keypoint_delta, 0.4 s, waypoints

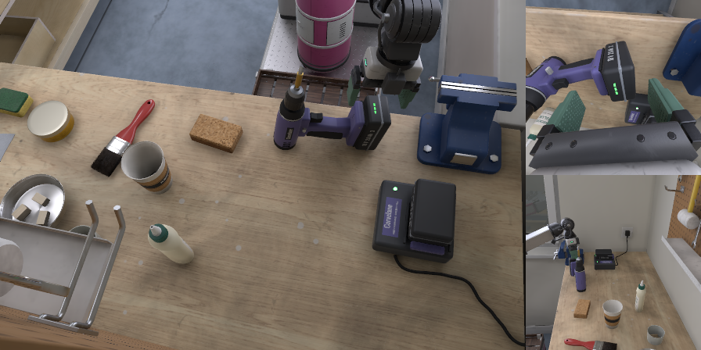R 154 706 498, -17 98 -10, 98 17 -1, 94. Camera 1734, -9 90 43, 99 10 0

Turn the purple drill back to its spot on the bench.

R500440509502498480502497479
